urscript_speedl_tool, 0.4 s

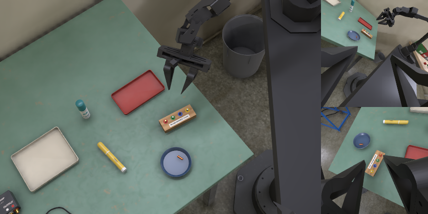R -27 1097 561, -26 75 -61, -92 -1 38, 36. L 175 1008 180, -38 39 84, 77 -38 52, 66. Camera 1250, -6 91 41, 100 7 0

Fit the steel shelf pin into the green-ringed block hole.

halt
